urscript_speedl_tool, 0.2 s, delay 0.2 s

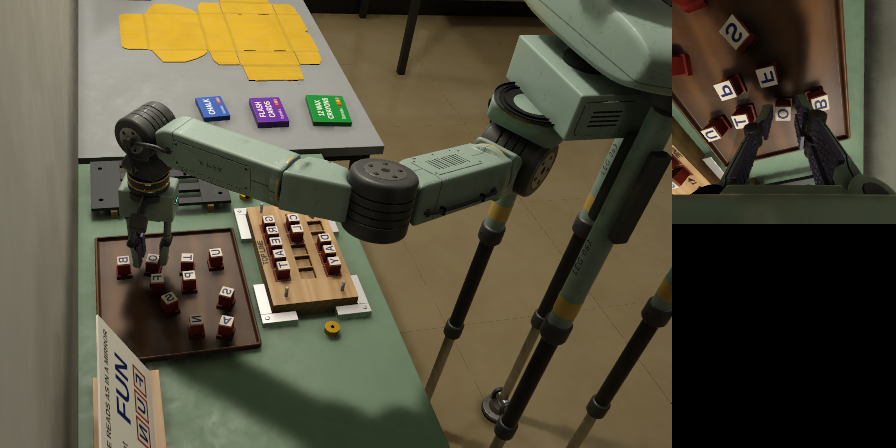R -202 826 871, 0 100 0, -100 0 3, 28. Base. Camera 879, 9 63 77, 99 -14 0

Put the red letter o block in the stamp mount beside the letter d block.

speedl(in_tool([0.001, -0.001, 0.007, 0.00, 0.00, 0.00]), a=5)
rq_move(195)
set_base([0.000, 0.000, 0.00])
